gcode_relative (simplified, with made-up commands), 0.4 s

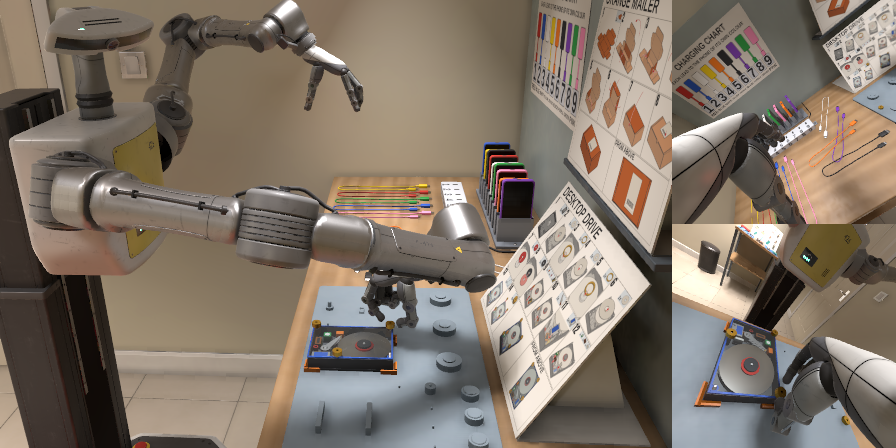R 603 -125 52, -3 4 -100, -90 44 5, 11, tips 16 31 122, 18 71 124, 7 46 76, -11 43 68. L 451 419 335, 0 0 -100, -100 0 0, 104, tips 9 10 133, 25 -112 135, 6 -113 135, -11 -113 131. Base. Camera 605 -1133 662, -9 92 -38, 100 9 -2

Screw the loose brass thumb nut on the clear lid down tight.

T1 G91 G1 X-1.7 Y-0.6 Z0.9 A0.2 B0.1 C51.0 S11.6
T1 M100 (middle) -1.0 0.7 2.0
T1 M100 (ring) 0.0 0.3 1.1
